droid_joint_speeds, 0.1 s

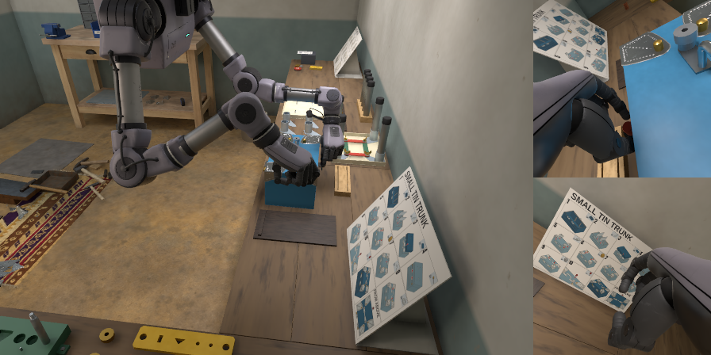R joints 0 28 127 18 -85 20, 462 -363 1122, 5 -1 -100, 99 -9 5, 15, tips 15 25 109, 23 67 110, 5 43 74, -11 40 66, -27 38 59. L joints 32 -5 57 32 -85 -74, 544 115 918, -11 -1 -99, -23 97 1, 13, tips 15 -27 124, 22 -66 125, 5 -43 72, -11 -40 64, -27 -38 58. Torso joints 637. Base. Camera 492 -1092 1623, -11 83 -55, 99 14 0

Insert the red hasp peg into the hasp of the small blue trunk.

[0.00, 0.00, 0.00, 0.00, 0.00, 0.00, 0.84, 0.000, 0.000, 0.000, 0.000, 0.000, 0.000, 0.000, 0.000, 0.000, 0.000, 0.000, 0.000, 0.000, 0.000, 0.000, 0.00, 0.00, 0.00, 0.00, 0.00, 0.00, 0.86, 0.000, 0.000, 0.000, 0.000, 0.000, 0.000, 0.000, 0.000, 0.000, 0.003, 0.001, 0.013, 0.000, 0.000, 0.000, 0.000, 0.000, 0.000, 0.00]
